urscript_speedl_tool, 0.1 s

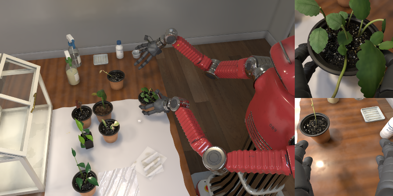R -48 1012 1267, -77 64 1, 1 0 100, 126, tips 19 -74 147, 18 74 147, -18 74 147, -18 -74 147. L 14 1110 989, -61 58 54, 66 0 75, 88, tips 18 52 147, 18 -52 147, -18 -52 147, -18 52 147. Camera 1158, 0 73 68, 100 0 0

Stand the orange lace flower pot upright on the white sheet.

speedl(in_tool([0.000, 0.000, 0.000, 0.00, 0.00, 0.00]), a=5) # right
rq_move(0) # right
set_thumb([0.000, 0.000, 0.000]) # right
set_index([0.000, 0.000, 0.000]) # right
set_middle([0.000, 0.000, 0.000]) # right
set_ring([0.000, 0.000, 0.000]) # right
speedl(in_tool([-0.010, 0.007, -0.039, 0.00, 0.00, 0.00]), a=5) # left
rq_move(69) # left
set_thumb([0.000, 0.035, 0.000]) # left
set_index([0.000, -0.024, 0.001]) # left
set_middle([0.000, -0.026, 0.000]) # left
set_ring([0.000, 0.032, 0.001]) # left
